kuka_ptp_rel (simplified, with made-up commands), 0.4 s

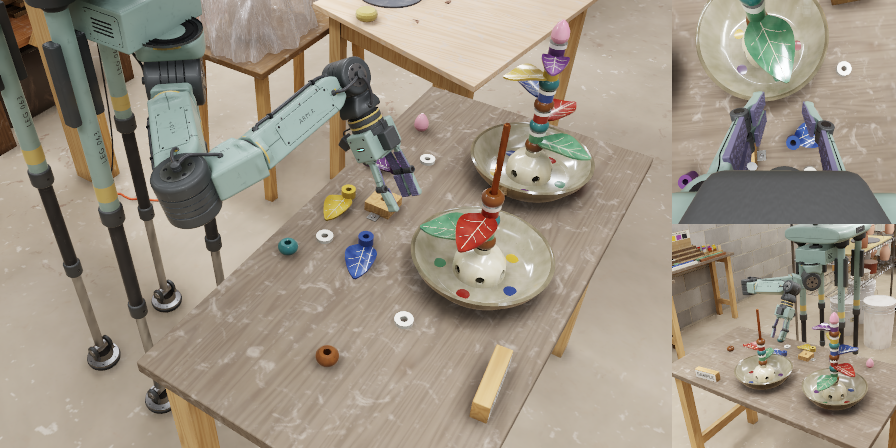R joints 50 89 -78 132 64 -96 83, 696 85 147, 54 -4 -84, -8 -100 -1, 48. Torso joints 592. Base. Camera 1155 -851 998, -40 63 -67, 84 55 0

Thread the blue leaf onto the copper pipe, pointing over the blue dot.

PTP_REL {A1 -2.11, A2 4.45, A3 -9.24, A4 4.25, A5 1.06, A6 -1.65, A7 22.88}
SET_torso({t1 1.2})
